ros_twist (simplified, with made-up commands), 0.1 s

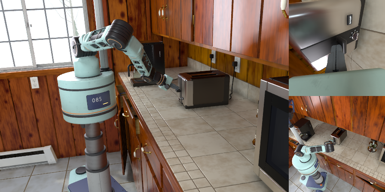R 352 450 104, 28 81 -52, -17 -49 -86, 0. Camera 1485 -566 546, -80 53 -30, 57 82 -5

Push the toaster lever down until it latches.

twist: {linear: {x: 0.000, y: -0.001, z: 0.050}, angular: {x: 0.00, y: 0.00, z: 0.00}}
gripper: {position: 0.000}
